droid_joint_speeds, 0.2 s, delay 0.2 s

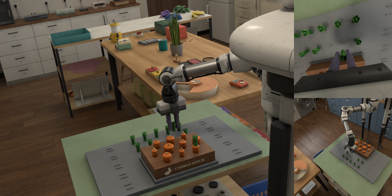R joints 43 100 -102 91 -81 78 56, 797 7 97, 1 -1 -100, -18 -98 0, 20. Torso joints 674. Base. Camera -287 671 784, 82 -42 -39, -50 -86 -12

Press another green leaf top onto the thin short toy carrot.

[0.17, 0.18, 0.16, 0.82, 0.07, -0.07, 0.65, 0.87, 0.001, 0.000, 0.000, 0.00]
